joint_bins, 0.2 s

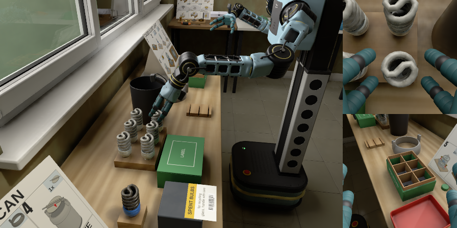R joints -29 35 40 132 -66 77 -147, 356 -244 1020, 41 86 -30, 91 -43 0, 112, tips 19 -66 131, 19 66 131, -19 66 131, -19 -66 131. L joints 38 61 -27 65 69 -63 80, 586 546 877, 50 0 -87, 1 -100 0, 52, tips 19 34 131, 19 -34 131, -19 -34 131, -19 34 131. Torso joints 677. Base. Camera 402 1391 1373, 13 -85 -51, -99 -15 0

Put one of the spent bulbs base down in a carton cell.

128 128 128 128 128 128 128 255 128 128 128 128 128 128 128 128 128 128 128 128 126 127 128 126 128 131 127 121 128 128 128 128 128 128 128 128 128 128 128 128 128 128 128 128
